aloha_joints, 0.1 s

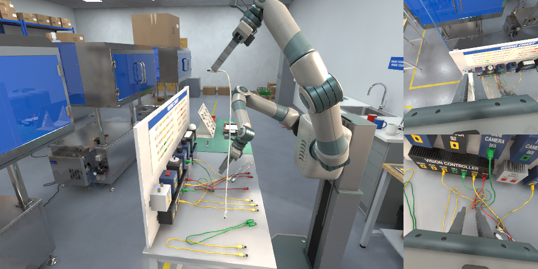R joints 115 4 -112 114 -102 71 113, 563 68 992, 47 0 -88, 0 -100 0, 30. L joints 149 35 -92 61 -80 107 27, 594 348 1571, 62 0 -79, 0 -100 0, 15. Torso joints 678. Base. Camera 544 1177 1623, 11 -93 -35, -99 -12 0
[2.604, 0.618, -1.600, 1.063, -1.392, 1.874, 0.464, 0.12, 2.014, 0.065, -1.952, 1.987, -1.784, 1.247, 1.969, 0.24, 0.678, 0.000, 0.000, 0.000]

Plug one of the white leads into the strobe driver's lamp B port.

[2.604, 0.618, -1.600, 1.062, -1.392, 1.874, 0.463, 0.00, 2.014, 0.065, -1.952, 1.986, -1.783, 1.247, 1.967, 0.24, 0.678, 0.000, 0.000, 0.000]
